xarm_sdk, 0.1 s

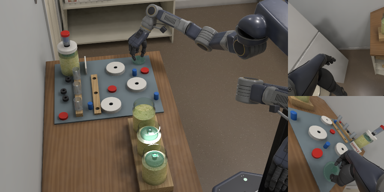R 275 -732 898, 0 0 -100, 100 9 0, 17, tips 15 24 125, 15 70 125, 6 44 74, -10 40 66, -21 39 60. L 356 237 1084, 0 0 -100, -94 -34 0, 96, tips 15 12 123, 21 -106 124, 4 -106 125, -13 -107 122, -28 -104 102. Base. Camera 1147 697 2158, -39 -62 -67, -84 54 0
right.set_servo_cartesian([274.7, -732.2, 898.2, 180.0, -0.2, 95.4])
right.set_gripper_position(154)
right.move_thumb(14.7, 24.3, 124.8)
right.move_index(15.0, 69.5, 125.4)
right.move_middle(6.4, 43.8, 74.0)
right.move_ring(-9.8, 40.0, 65.9)
right.move_little(-21.1, 38.8, 59.9)
left.set_servo_cartesian([355.6, 236.8, 1083.7, 179.8, 0.1, -70.1])
left.set_gripper_position(850)
left.move_thumb(15.1, 12.0, 123.1)
left.move_index(21.1, -105.7, 124.2)
left.move_middle(4.0, -106.2, 125.3)
left.move_ring(-12.5, -106.9, 121.5)
left.move_little(-28.1, -104.4, 102.2)
base.move(0.0, 0.0, 0.0)

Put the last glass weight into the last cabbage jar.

right.set_servo_cartesian([274.7, -732.8, 896.1, 180.1, -0.2, 95.5])
right.set_gripper_position(73)
right.move_thumb(14.7, 30.6, 124.8)
right.move_index(15.0, 65.1, 125.4)
right.move_middle(6.3, 43.5, 73.7)
right.move_ring(-9.9, 40.0, 65.8)
right.move_little(-20.8, 38.7, 59.9)
left.set_servo_cartesian([355.3, 236.8, 1083.7, 179.7, 0.2, -70.1])
base.move(0.0, -0.1, 0.0)
